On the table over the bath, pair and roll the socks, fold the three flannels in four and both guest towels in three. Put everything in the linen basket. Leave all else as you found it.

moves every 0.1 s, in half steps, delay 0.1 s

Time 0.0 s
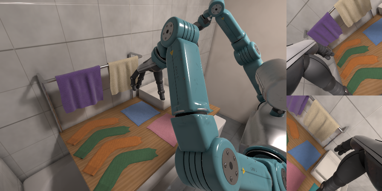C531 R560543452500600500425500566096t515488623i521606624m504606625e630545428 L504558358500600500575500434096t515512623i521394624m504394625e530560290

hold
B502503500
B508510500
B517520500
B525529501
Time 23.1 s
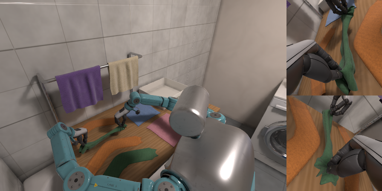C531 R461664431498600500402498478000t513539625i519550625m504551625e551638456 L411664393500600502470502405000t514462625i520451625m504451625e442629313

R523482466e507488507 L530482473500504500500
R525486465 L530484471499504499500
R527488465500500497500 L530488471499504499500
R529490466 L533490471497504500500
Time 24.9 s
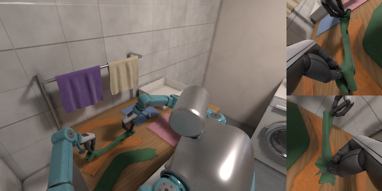C531 R476659413500600500402500478000t513539625i519550625m504550625e554636458 L428659377500600500464500407000t514462625i520451625m504451625e442629292

R508504485 L513504488500502500500
R511506477 L518506481
R514508471 L523508477500502500500
R517512468 L525512475
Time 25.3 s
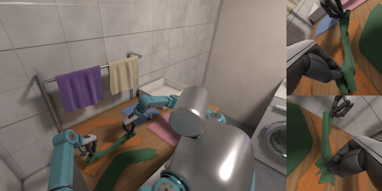C531 R478660408500600500402500478000t513539625i519550625m504550625e554637458 L431660373500600500463500407000t513462625i520451625m504451625e443629287

R520514469 L527514473500502500500
R520514469 L527514473
R520516469 L527516473500502500500
R521518470e501504499 L527518473
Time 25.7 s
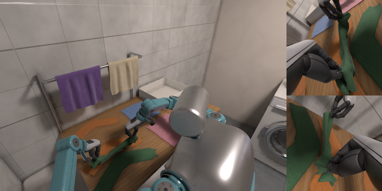C531 R482663401500600501402500478000t512542624i519546624m504550625e553639457 L437663367499600500462500408000t513462625i520451625m504451625e445631280

R521518473i500489495 L527520476499504499500
R523520477 L525520477
R523524477 L524524479
R523526477i496491496 L524524479
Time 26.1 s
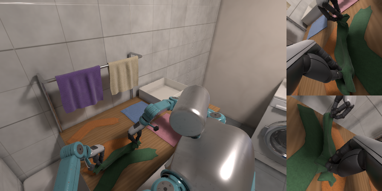C531 R487667396500600500402500478000t513547623i523543623m505550625e553641457 L443667362500600500460500408000t513462625i520451625m504451625e448632274

R523526477i496493497m500494497 L522526480
R520528480 L521528481
R521530481t504515494i497491496 L521530481
R521530481t505505499i501498499m501496498 L521530481501500499500
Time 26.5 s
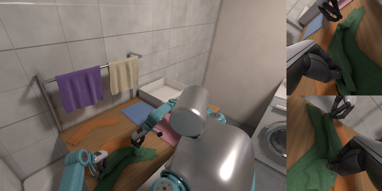C531 R492673391500600500402500478000t510548622i519545624m503552626e554644456 L447673358500600500460500408000t513462625i520451625m504451625e451632268

R521528481500500503500t506505499i502499499 L521528481
R519526483t505504499 L518526484501500499500
R518524487499500501500t504505498 L515524487503500500500
R512518489t503501499i500501500m500497498 L510518491503500500500
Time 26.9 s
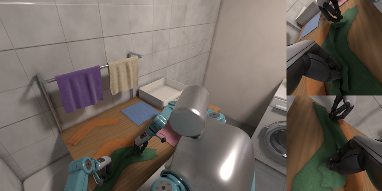C531 R496679388499600500402499478000t512548622i521546624m504552627e555649456 L451679355500600502460502408000t513462625i520451625m504451625e453633263

R507512493t502497501i501503502m500498499 L507512493501500499500
R504506496t502498501i501500501m500497499
Rt503505498i500495498m500494497 L501504499
Rt504512495i498490496m501492496
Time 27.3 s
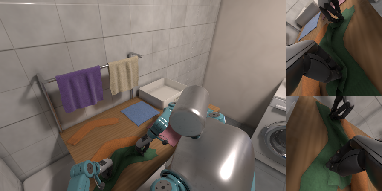C531 R497681387499600500402499478000t512547622i522546624m503552626e555650455 L452681354501600502460502408000t513462625i520451625m504451625e454633262

Rt504515493i497490495m501492495
Rt505515494m501492496
Rt504514494
Ri497493497
hold
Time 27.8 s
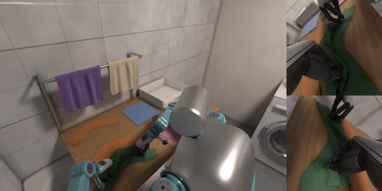C531 R497681387499600500402499478000t513550622i524543623m503551626e555650455 L452681354501600502460502408000t513462625i520451625m504451625e454633262

hold
hold
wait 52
R500492500t503508496i496497498m501496497 L501488501t503480493i500513495m500504498
R500482500t502490502i498511503m500509500 L501474504t503482494i500511495
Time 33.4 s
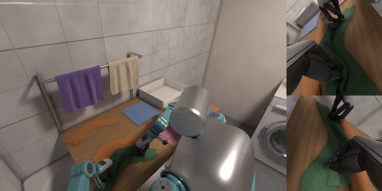C531 R497680387499600500402499478000t513550622i523544623m503551626e555650455 L452680354501600502460502408000t514462625i520451625m504451625e454633262

R501474501t502469503i499529503m499525500 L502462509499500501500t503484495i500510496m500503499
R503468503t503462503i501538503m499527500 L504454513t503484495i499509497
R504466504501500501500i500528501m501519500 L505450514499500501500t503485495i499508497m501502499
R504468504i499513498m502509499 L506446513497500500500t502486496
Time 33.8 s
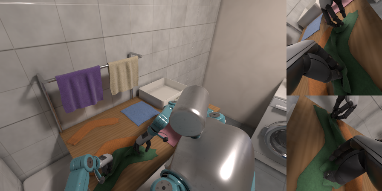C531 R497674387498600500402498478047t515516625i522578627m503579626e554646456 L453671356500600501460501408000t514462625i521451625m504451625e452632265

R505474509500496500500 L509446513497502500500e486484523
R508476515499494499500t500499500e513480515 L512448516500506500500t502487496i500508497
R510478523499494499500 L515448516500506500500
R514478531500494500500 L515448516500506500500i499508497
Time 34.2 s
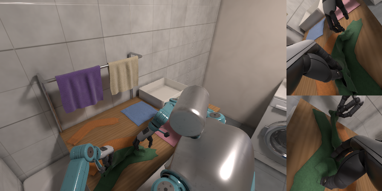C531 R499668390498600500403498475055t515512624i521582625m504582625e556642459 L455659359500600500457500409000t514462625i522451625m504450625e450629270

R516482536501494499500 L517450519500506500500
R516484542501492499500 L519450521500508500500t502488496
R517484546499492499500 L519450521500508500500
R519484548499494499500 L519452521500506500500
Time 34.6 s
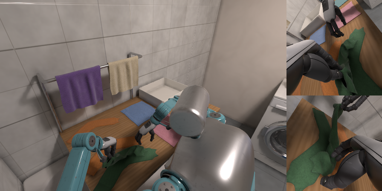C531 R503664399499600500405499470055t515512624i521582625m504582625e565640464 L459648363500600500453500412000t514462625i521451625m504451625e446626277

R519486548501494499500 L517452519500506500500
R519488545501494499500 L517450519500508500500
R517488543500494500500 L517450519500508500500
R516488542499494501500 L517450519500506500500e494472532
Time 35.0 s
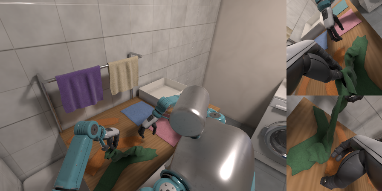C531 R507661409499600500406499465055t515512624i521582625m504582625e576640468 L463638368500600500448500415000t514462625i521451625m504451625e444622285

R516488539498494504500 L517450519500508500500
R518490538497492505500 L517450519500508500500
R518492538495492507500 L519450518500508500500
R515490538497494508500 L520450517500508500500
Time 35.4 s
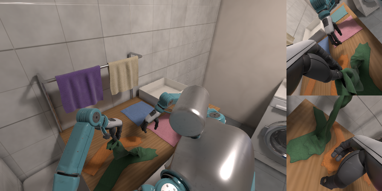C531 R510659417495600498408495460055t515512624i521582625m504582625e587640470 L467627372500600500444500417000t514462625i521451625m504451625e443616294

R515490538497494508500 L520450517500508500500
R516492536497494508500 L519450515500508500500
R518492538497494505500 L519450515500510500500
R516492536497494505500 L520450514500510500500
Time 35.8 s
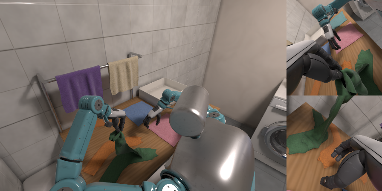C531 R514657425490599495411488456055t515512624i521582625m504582625e597641470 L471616375500600500438500421000t514462625i521451625m504451625e444610302

R514496533497494505500 L520456514500508500500e507468529
R511496530498494507500 L518462511500506500500
R509498522498496504500 L512472508500504500500
R506498513497498503500 L508480506
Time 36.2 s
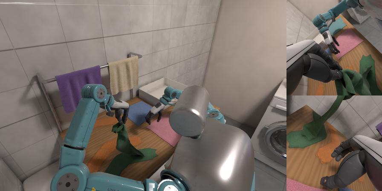C531 R516656431485599493413484453055t515512624i521582625m504582625e605641470 L475608377500600500434500425000t514462625i521451625m504451625e445604308

R504500507 L504490504500502500500
L501496501
hold
hold
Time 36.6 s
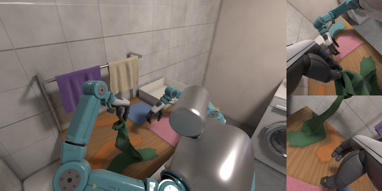C531 R516656432485599492413483453055t515512624i521582625m504582625e606642469 L475606378500600500434500425000t514462625i521451625m504451625e446603309

hold
hold
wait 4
L500492500
L503482500500502500500
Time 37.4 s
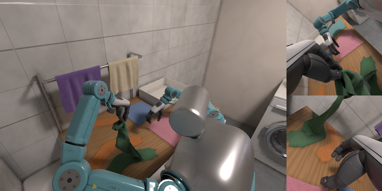C531 R516656432485599492413483453055t515512624i521582625m504582625e606641469 L475606378500600500434500425000t514462625i521451625m504451625e446603309

L505472503
L508466503500504500500
L510464505500504500500
L514464506500506500500
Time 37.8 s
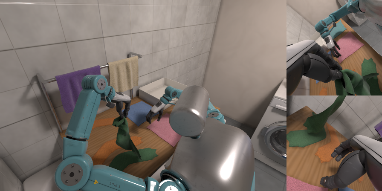C531 R516656432485599492413483453055t515512624i521582625m504582625e606641469 L477599378500600500432500427000t514462625i521451625m504451625e448599313

L523468511500508500500
L530474513500510500500
L535482515500512500500e514480522
L535488515500512500500
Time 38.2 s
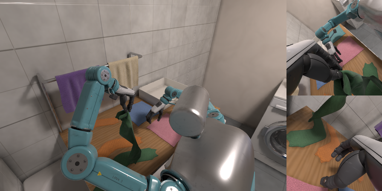C531 R516656432485599492413483453055t515512624i521582625m504582625e606641469 L483593381500600500427500432000t514462625i521451625m504451625e451595318

L536490516500510500500
L537492518500508500500
L537494518500510500500
L537498515500510500500
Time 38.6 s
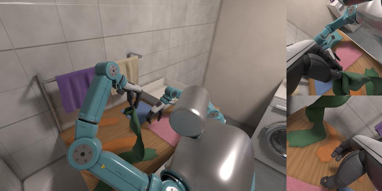C531 R516656432485599492413483453055t515512624i521582625m504582625e606641469 L491591385500600500422500438000t514462625i521451625m504451625e454592324

L537502515501508499500
L537508515501508499500
L533516513500506500500
L526524509500504500500
